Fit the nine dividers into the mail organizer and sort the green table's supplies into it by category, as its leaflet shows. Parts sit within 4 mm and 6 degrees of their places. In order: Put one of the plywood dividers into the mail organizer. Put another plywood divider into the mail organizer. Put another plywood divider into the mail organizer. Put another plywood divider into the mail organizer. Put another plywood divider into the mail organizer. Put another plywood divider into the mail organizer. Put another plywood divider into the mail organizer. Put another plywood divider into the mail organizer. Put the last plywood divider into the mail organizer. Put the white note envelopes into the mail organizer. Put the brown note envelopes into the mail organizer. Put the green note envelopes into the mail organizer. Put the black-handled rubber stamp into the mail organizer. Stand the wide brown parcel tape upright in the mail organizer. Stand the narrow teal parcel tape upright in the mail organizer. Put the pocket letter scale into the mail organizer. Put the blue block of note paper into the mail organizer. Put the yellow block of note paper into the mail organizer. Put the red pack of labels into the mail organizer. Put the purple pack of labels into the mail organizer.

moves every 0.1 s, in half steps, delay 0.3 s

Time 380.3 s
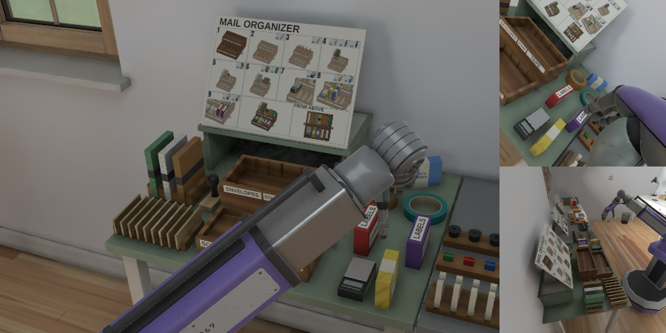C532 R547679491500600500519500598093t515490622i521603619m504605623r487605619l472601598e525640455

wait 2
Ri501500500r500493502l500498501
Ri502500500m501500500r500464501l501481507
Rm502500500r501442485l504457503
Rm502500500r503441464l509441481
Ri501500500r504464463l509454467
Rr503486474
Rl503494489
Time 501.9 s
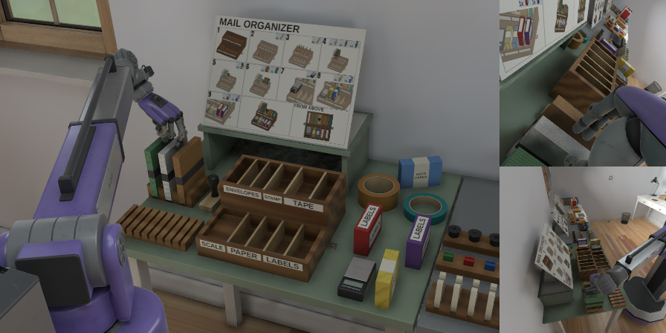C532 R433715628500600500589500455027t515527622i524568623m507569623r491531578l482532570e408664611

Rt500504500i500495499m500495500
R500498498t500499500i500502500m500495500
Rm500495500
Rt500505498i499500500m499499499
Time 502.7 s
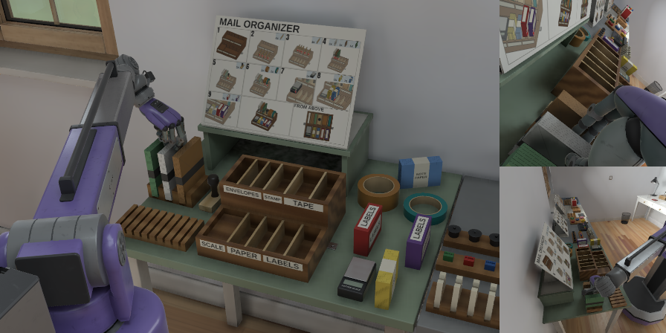C532 R433718628500600500589500455017t515531621i523563623m506563623r491531578l482532570e408666612

Rt502518493r500499496l501499496
Rr500499496l501499496
Ri498491498r500499496l501500496
Rr500499496l501500497
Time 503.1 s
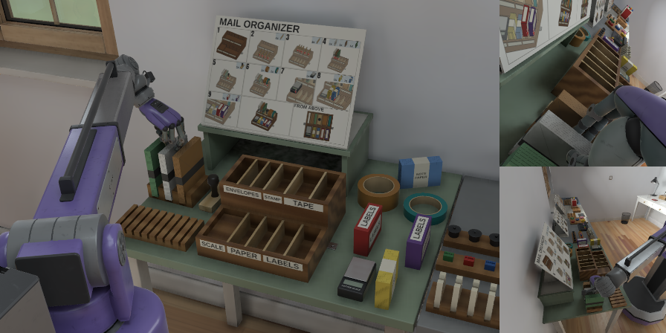C532 R433718628500600500589500455015t515532621i524562622m507562622r492530573l483531564e408666612

Rr500499496l501500497
R500496496r500499496l500500498
hold
Rr500500497l500501499
hold
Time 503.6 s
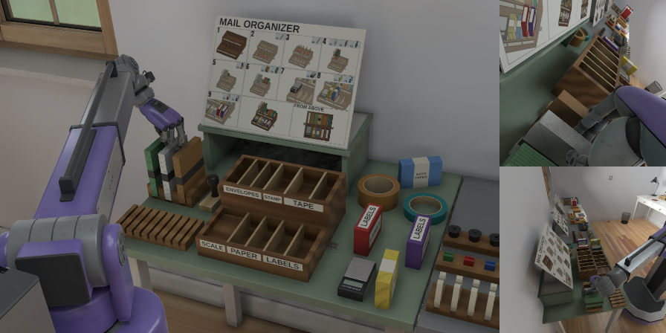C532 R433718628500600500589500455015t515533621i523563623m507562622r492528568l484530559e408666611

hold
R500482498i499491498r500501497
R500466498t502517494
R502456498
R502454496i499492498
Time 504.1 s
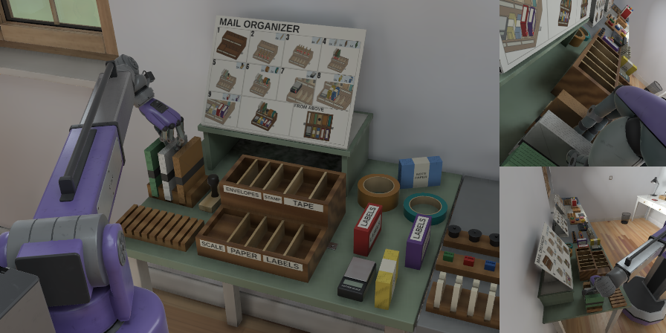C532 R433718628500600500589500455015t515533621i523563623m507562622r492528565l483531557e408665611

R502438496502502498500t502516494m499490496
R502422496
R506404494506500498500
R510396493510498499500
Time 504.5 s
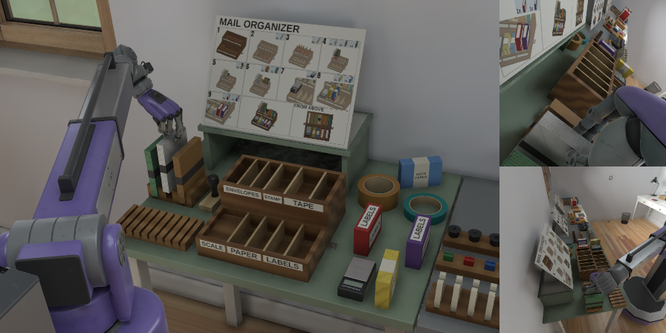C532 R433708628500600500589500455015t515532622i523562623m507562622r492529564l483531557e408656611

R517392489510498499500
R527392485510498497500
R545404478508498496500
R562418471506496498500
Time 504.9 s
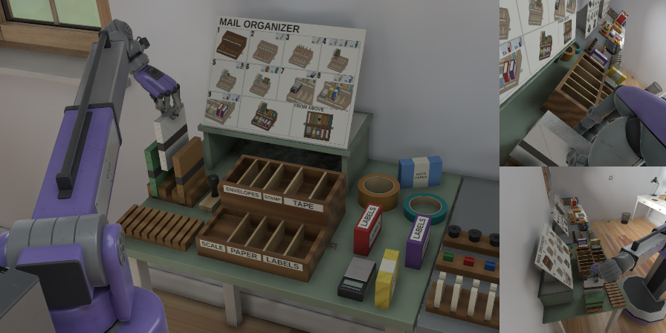C532 R435688627501600506589502455015t515532622i523562623m507562622r492529564l483531557e409638607

R580450462
R593482455498498500500
R597512451492498500500
R593528451490496501500
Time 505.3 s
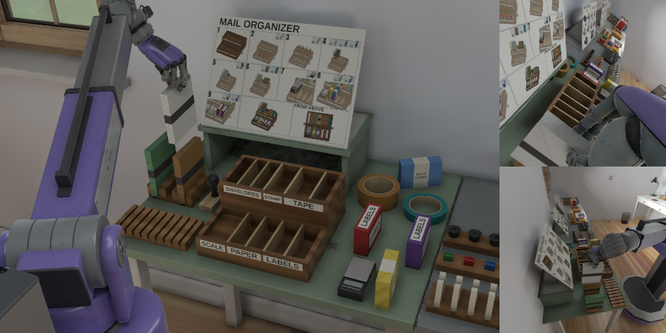C532 R445669623502599511590503457015t515532622i523562623m507562622r492529564l483531557e419624600

R591540451490498501500
R581546452490500501500
R564552459492500500500
R546552468494500500500
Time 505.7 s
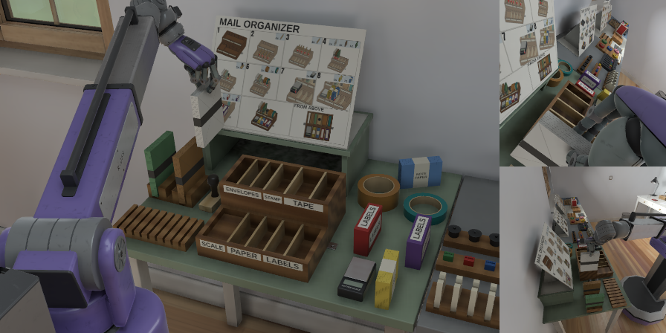C532 R465673613500600505591502459015t515532622i523562623m507562622r492529564l483531557e437629593

R525542481
R511532491
R502516496
R500506498
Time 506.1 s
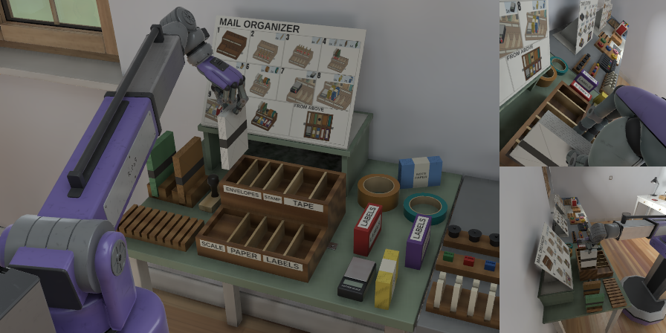C532 R477684605500600500591500459015t515532622i523562623m507562622r492529564l483531557e446638588

hold
hold
hold
R500508498502498498500
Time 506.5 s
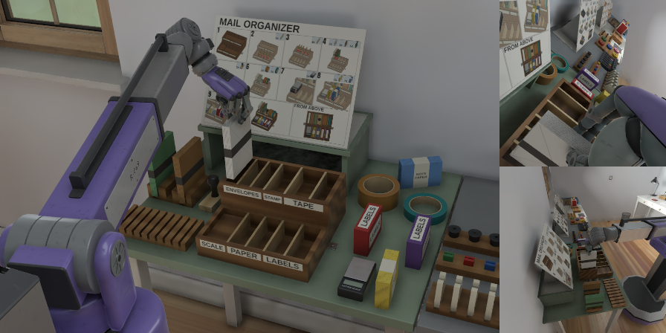C532 R478688605500600500591500459015t515532622i523562623m507562622r492529564l483531557e446641588

R500518498504498498500t501515495
R498528498504498498500
R500530498
R500534498
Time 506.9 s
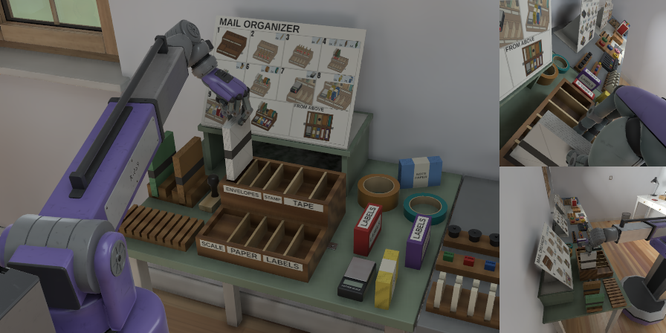C532 R478690605501600501591500460015t515532622i523562623m507562622r492529564l483531557e445643588

R502532498
R500528498
R500522496
R500512496
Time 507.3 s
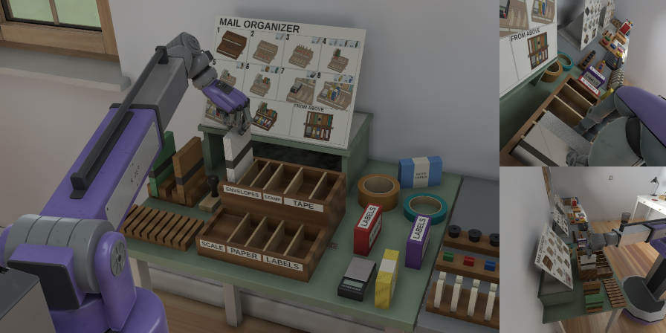C532 R478698605501600502592500460015t515532622i523562623m507562622r492529564l483531557e445649587

hold
R502498498
hold
Rt501512496i500494498m499493497
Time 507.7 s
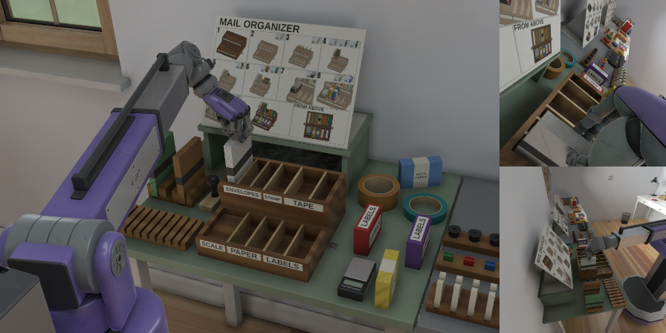C532 R478701605501600502592500460015t515532622i523562623m507562622r492529564l483531557e445652587

R500498498t500504499i500498500m500498499r500500499l501500500
Rt500499500i500501500m500501500r500500499l499500500
Rr499500500l500500501
Rt500499500i499501500r499500500l500500501
Ri500503500m500501500r501500500l501500500
R502494496t500497500i500504500m500503500r501500500
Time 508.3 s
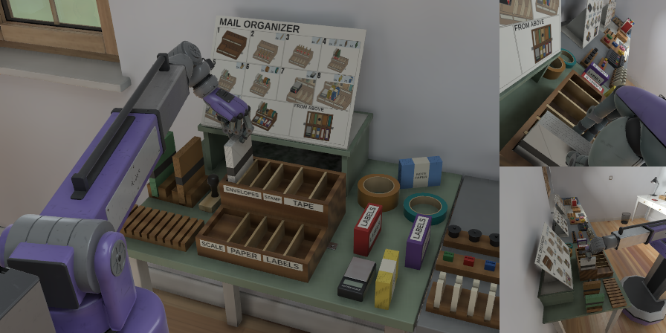C532 R478701605501600502592500460019t515530622i524564623m507563623r492529564l482531557e445652587

R502480496m500503500
R498466500t500499500i500499500m500501500r499500503l500500502
R484458507t500498500i500500499m500502500l500501504
R463462518t500499500i500501500r499500503l499501505
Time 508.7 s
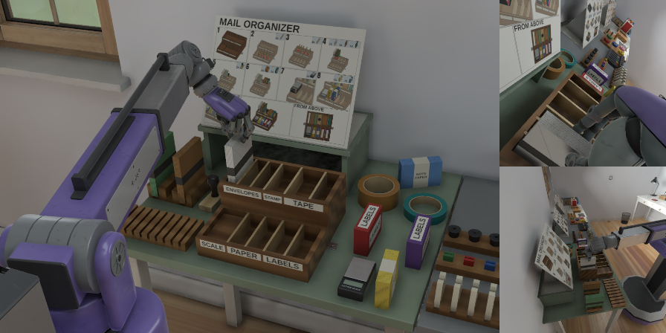C532 R478700605501600502592500460024t515528622i523567623m507566623r493529565l483531556e445651587

R438478533498504500500r500500503l500501509
R422498542498506502500m499501500r500500503l500500506
R413518545498506502500r500501503l500501505
R416532542498506502500r499501503
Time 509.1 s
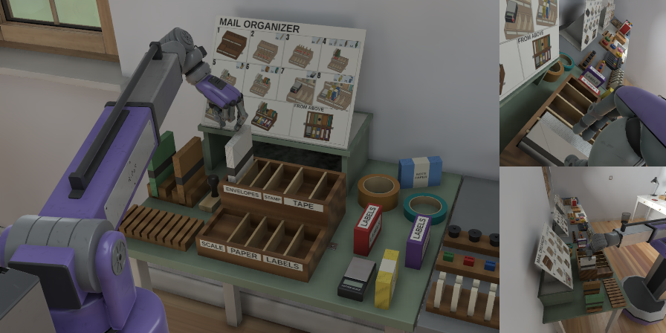C532 R470693609502600502591499459026t515527622i523568623m507568623r492529569l482532562e438645592

R420546538500506502500r499501503
R430552532500504502500r500501503l500500502
R447552523500502502500r500501503l500500502
R463548514r500501503
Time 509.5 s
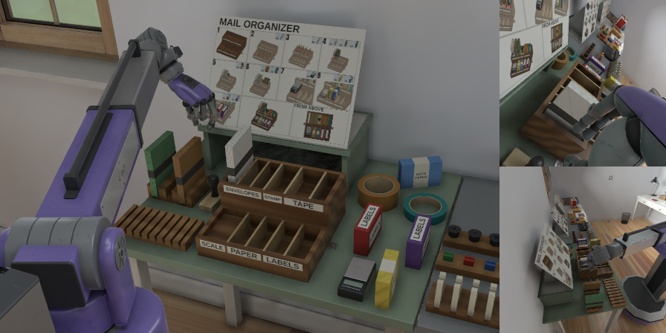C532 R452700619501600500589499455027t515527622i523568623m506568623r491530574l482532567e424651603

R482534505l501500503
R494522500
R500512498
R500502498
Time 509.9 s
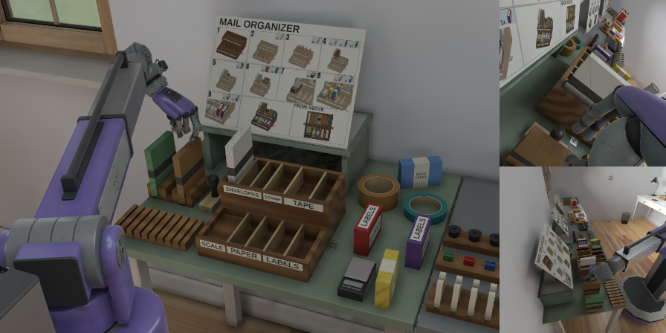C532 R443710623501600500589499454027t515527622i523568623m506568623r492531578l482532569e416659607

hold
hold
R502508496
R502520496
R502526498
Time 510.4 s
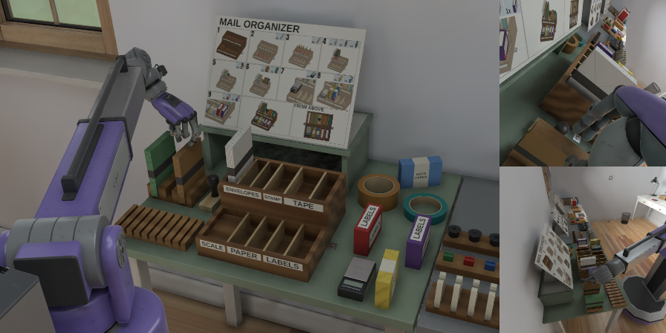C532 R443712623500600500589500454027t515527622i523568623m506568623r492531579l482532570e416661607

R502524498t500502500i500496500m500499500
R502514496t500505500i500493499m500495500
R500504496t500505500i500493499
Rt500505500i500495499m500495500
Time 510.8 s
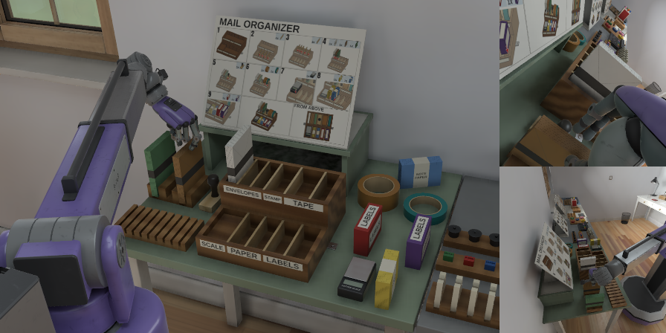C532 R443716623500600500589500454027t515527622i523568623m506568623r492531579l482532570e416665607

R500498498t500499500i500501500m500495500
Rm500495500
Rt500506498i500499500m500499499r500500499
Rt502517495i499495499m500497498r500499496l501500497
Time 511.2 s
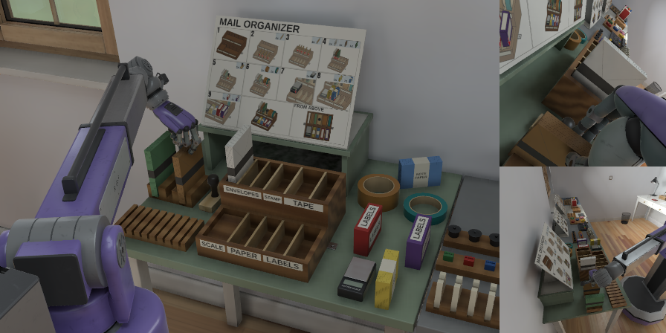C532 R443718623500600500589500454018t515530622i524562623m506563623r492531579l482532570e416666607

Rt502523492i499491498m500492496l501499496
Rt502521492i499490497m499489495r500499496
Ri498489497m499488495r500499496l501499496
Ri498489497r500499496l502500496
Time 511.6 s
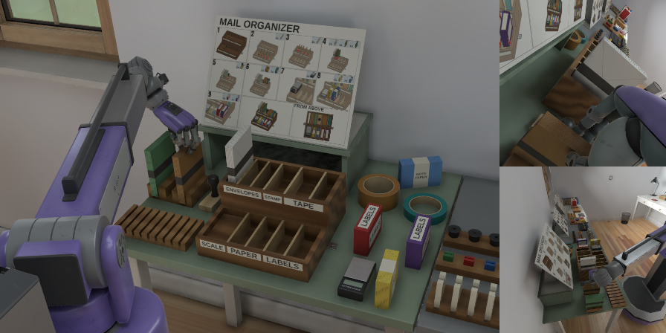C532 R443718623500600500589500454016t515532622i523563623m506563623r492531577l482532569e416666607

Rr500499496l501500496
R502494498r500499496l501500496
R502482498
R500466498t502518493i499490498m500490496r500499496l500500497
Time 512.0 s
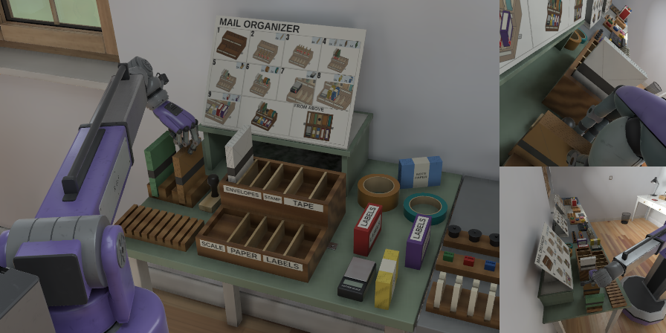C532 R443718623500600500589500454015t515533622i523562623m506562623r492530572l484531563e416666607

R500456496
R502452496r500499496l500500498
R510436501i499491498r500500496
R520420503
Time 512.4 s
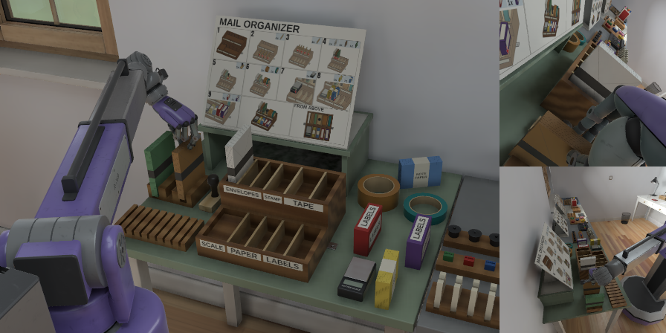C532 R443712623500600500589500454015t515532622i524562623m507562623r492528568l483531559e416661607

R538408504498500502500
R552404503
R562402501
R564404495500498502500
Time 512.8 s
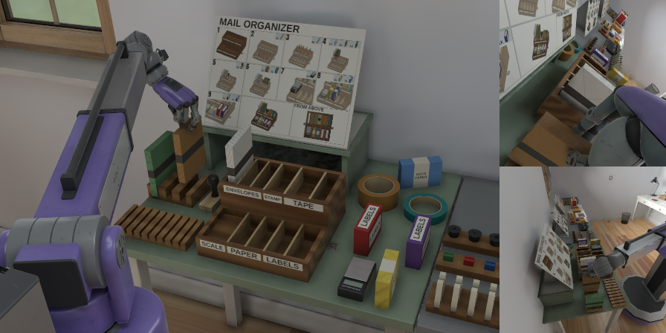C532 R447696624500600500589500454015t515532622i524562623m507562623r492528565l483531557e420648608

R567404490500496504500
R567406484500496504500
R569406476502496504500
R568410468502496504500
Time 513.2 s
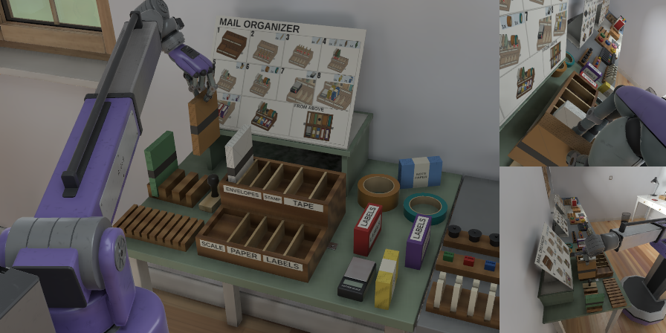C532 R460676624497600499590502455015t515532622i524562623m507562623r492528565l483531557e432630608

R566414457502498504500
R567424447502498502500
R564460435
R558500427502500498500
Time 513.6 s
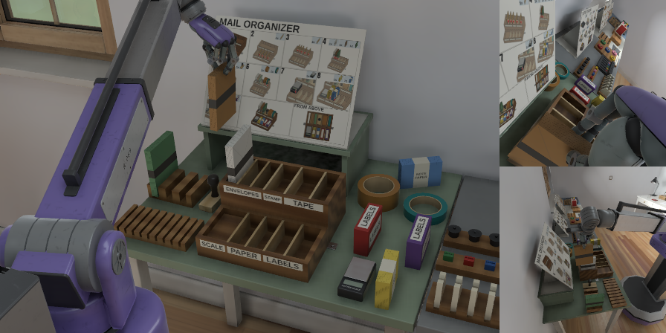C532 R475657617494600500590506458015t515532622i524562623m507562623r492528565l483531557e446612602

R541548438
R524584457t503518494r500501498
R511602475502500498500
R507600484
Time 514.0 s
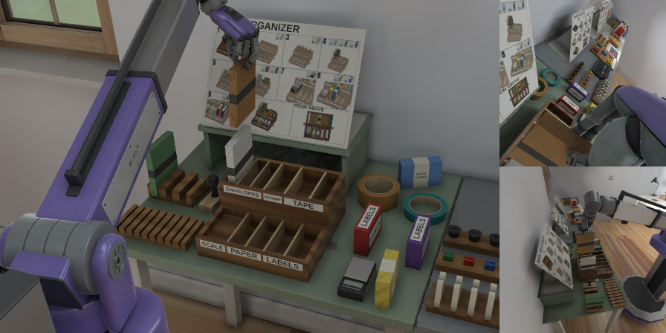C532 R486656604494600501591506458015t515532622i524562623m507562623r492528565l483531557e456612589

R503592490
R500580492
R500558494
R500536496
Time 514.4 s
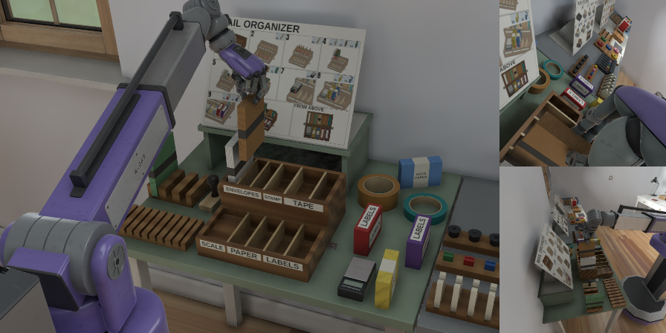C532 R488678601495600502591506458015t515532622i524561623m507562623r492529564l483531557e457631584

R500518498
R500506498
hold
hold
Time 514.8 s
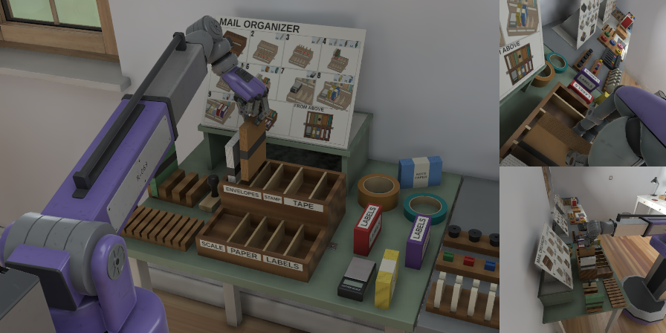C532 R488688600495600502591506458015t515532622i524561623m507562623r492529564l483531557e457639584

hold
R502506496504502502500
R502516496506502504500
R502526496504502502500
R500530498
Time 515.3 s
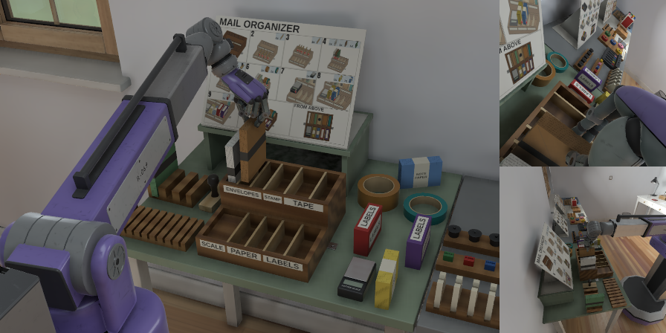C532 R488689601494600503590507458015t515532622i524561623m507562623r492529564l483531557e457640583

R500534498
R500534498
R500530496
R500522498
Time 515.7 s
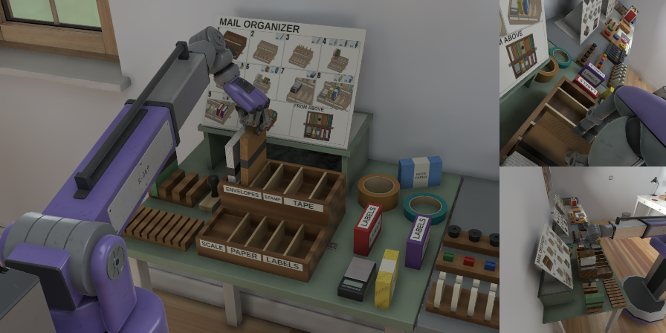C532 R488695601493600505590508457015t515532622i524561623m507562623r492529564l483531557e457645583

R500512498
hold
R500498496
hold
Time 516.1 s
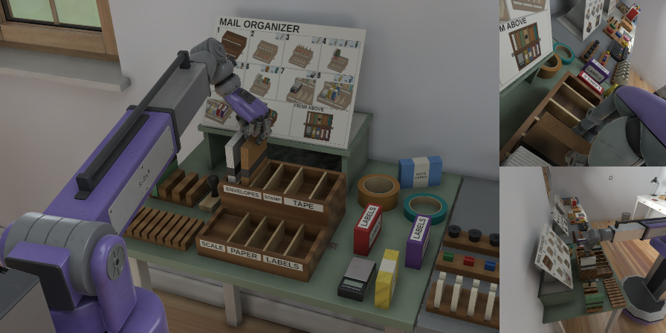C532 R488701601493600505590508457015t515532622i524561623m507562623r492529564l483531557e457650583

Rt502514495i499494499m499493497
Rt501505499i500498500m500498499r500500499
R500496498t500499500i500501500m500501500r500499500
Rr499500500
Ri500501500m500501500r500501500
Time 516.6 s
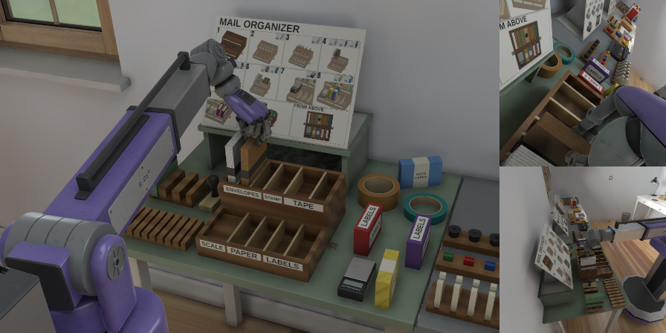C532 R488701600493600505590508457016t515531622i524562623m506562623r492529564l483531557e457650582

Rt500500499i500501500m500501500
R502494498t500497500i500503500m500503500r500500499
R502482498t500495500i500506500m500504500r499500503l500500502
R498466498t500499500i500502500m500501500r499501505l499500505
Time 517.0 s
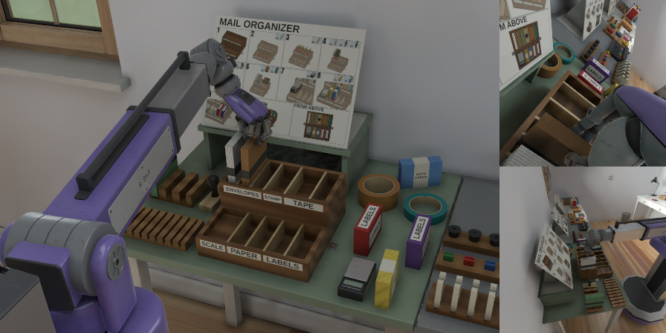C532 R488701600493600505590508457019t515529622i524563623m507564623r493529565l483531557e457650582

R486454503t500499500i500503500m500503500r499501506l499501509
R467450514m500502500r500501505l500501506
R442458527
R422470540r500501503l500501502
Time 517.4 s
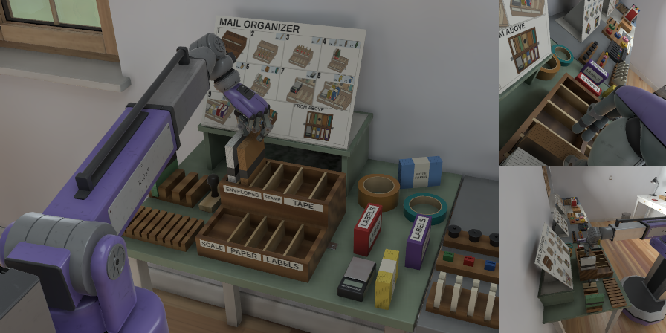C532 R487695601493600505590508457026t515527622i524567623m507567623r492530570l482531562e456645583

R409484545498500498500r499501503l500501502
R403496547498502496500r499501503l500501502
R405506545498502496500l500501502
R410512543498502498500r500500502
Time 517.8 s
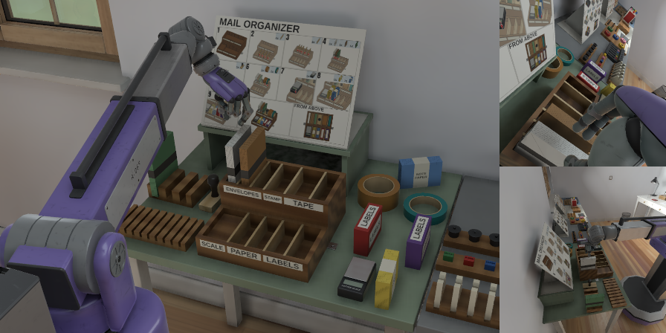C532 R471688609494600504590507457028t515526622i524569623m507569623r492531575l482532566e443639591

R408518543496502498500
R410524543496502496500l500500503
R412532543498502496500
R414538541498502498500
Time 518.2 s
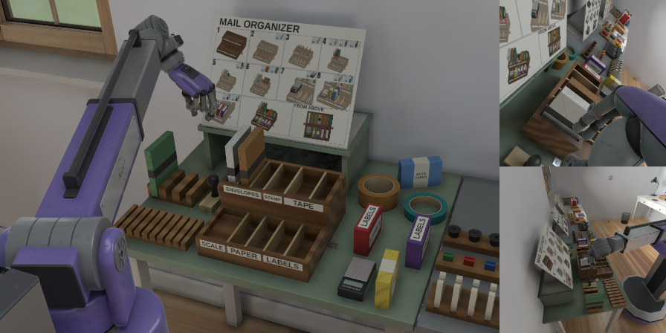C532 R451691619498600502589503455028t515526622i524569623m507569623r491531578l482533568e424643602

R422542538
R428550534
R442550527
R461546518
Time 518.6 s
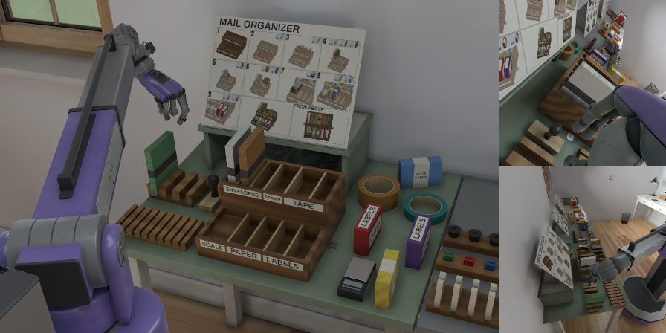C532 R433699628501600500589500454028t515526622i524569623m507569623r491531578l482533570e407650612

R480534507
R494524500
R500512498
hold
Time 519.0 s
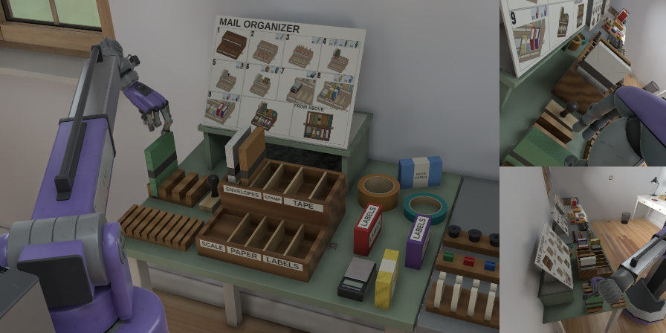C532 R424709633500600500589500454028t515526622i524569623m507569623r491531578l482533570e399659617

hold
R502508498
R502522498
R500528498
R500524496t500503500i500496500m500498500
